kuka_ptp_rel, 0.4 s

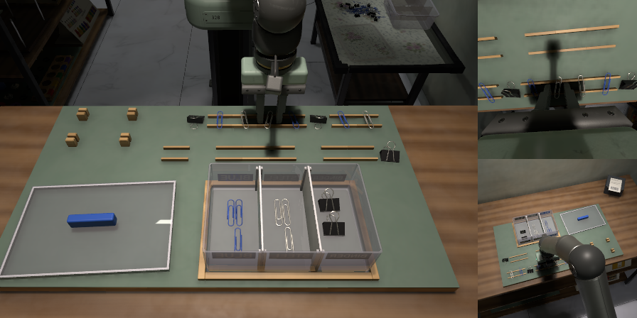R joints -10 35 2 111 -2 35 13, 512 98 39, 0 0 -100, 0 -100 0, 25. Torso joints 518. Camera 1021 41 519, -64 0 -77, 0 100 0

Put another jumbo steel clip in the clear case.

PTP_REL {A1 -0.02, A2 0.25, A3 -0.02, A4 0.06, A5 -0.01, A6 -0.31, A7 0.01}
